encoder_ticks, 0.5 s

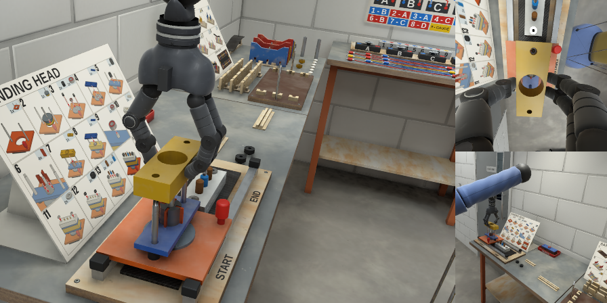R joints 115 17 -110 112 -69 18 9, 661 39 201, -1 1 -100, -100 10 1, 49, tips 0 -36 176, 15 35 178, -15 36 178. Torso joints 710. Base. Camera 494 626 521, 12 -89 -44, -98 -19 10
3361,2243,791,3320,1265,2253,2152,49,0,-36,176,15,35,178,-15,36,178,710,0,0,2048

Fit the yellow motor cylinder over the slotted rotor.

3326,2235,764,3320,1291,2208,2155,35,0,-4,164,15,9,170,-15,11,171,710,0,0,2048
